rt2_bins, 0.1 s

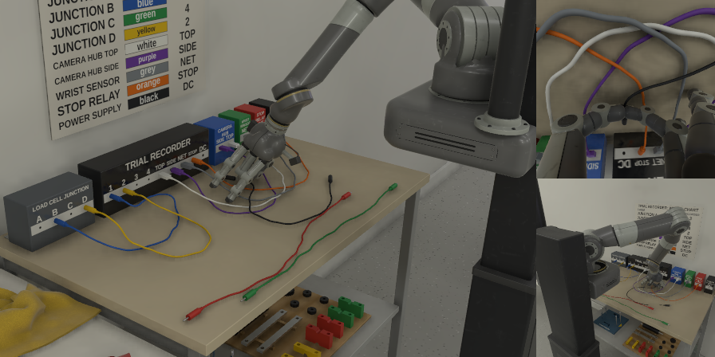R 629 -52 16, 42 8 -90, -2 100 8, 0, tips 0 -12 159, 30 106 171, 0 6 161, -30 99 175. Base. Camera -388 1323 761, 52 -76 -40, -82 -58 3

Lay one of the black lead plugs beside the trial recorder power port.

0 128 128 128 128 128 128 255 128 122 130 128 135 124 128 138 131 128 136 123 128 128 128
